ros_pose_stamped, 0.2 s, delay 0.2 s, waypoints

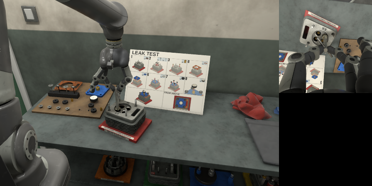R 460 -213 213, 1 2 -100, 12 99 2, 5, tips 0 -15 174, 30 95 177, 0 13 176, -30 99 175. Base. Camera -267 -322 622, 86 1 -52, 1 -100 0
pose: {position: {x: 0.4598, y: -0.2132, z: 0.2132}, orientation: {x: 0.058, y: 0.998, z: 0.012, w: 0.004}}
gripper: {position: 0.0053}
thumb: {thumb_x: 0.0000, thumb_y: -0.0155, thumb_z: 0.1744}
index: {index_x: 0.0303, index_y: 0.0945, index_z: 0.1766}
middle: {middle_x: 0.0000, middle_y: 0.0131, middle_z: 0.1760}
ring: {ring_x: -0.0303, ring_y: 0.0987, ring_z: 0.1752}
base: {forward: 0.0000, left: 0.0000, turn_left: 0.000}

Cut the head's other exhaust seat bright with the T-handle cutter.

pose: {position: {x: 0.4597, y: -0.2135, z: 0.2037}, orientation: {x: 0.057, y: 0.998, z: 0.013, w: 0.002}}
gripper: {position: 0.0000}
thumb: {thumb_x: 0.0000, thumb_y: 0.0178, thumb_z: 0.1552}
index: {index_x: 0.0303, index_y: 0.0942, index_z: 0.1768}
middle: {middle_x: 0.0000, middle_y: -0.0365, middle_z: 0.1408}
ring: {ring_x: -0.0303, ring_y: 0.0984, ring_z: 0.1753}
